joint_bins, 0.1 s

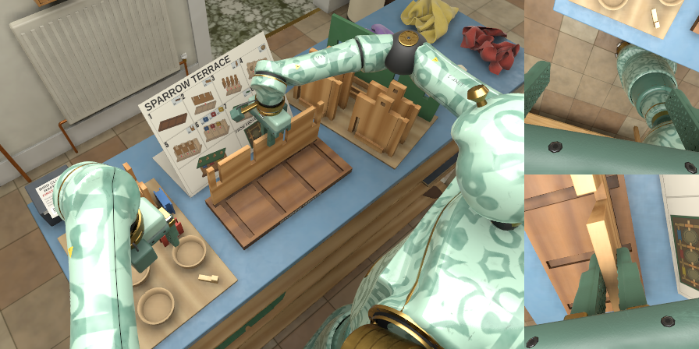R joints 98 17 -105 71 -109 93 -56, 545 -98 170, 0 1 -100, 99 -17 0, 12. L joints 143 62 -118 101 161 -128 83, 403 360 402, 0 0 -100, 0 -100 0, 110. Torso joints 425. Base. Camera 111 406 1005, 37 -41 -83, -74 -67 0

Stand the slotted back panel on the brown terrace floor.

127 128 128 128 128 127 127 0 128 128 128 128 128 128 128 255 128 128 128 128
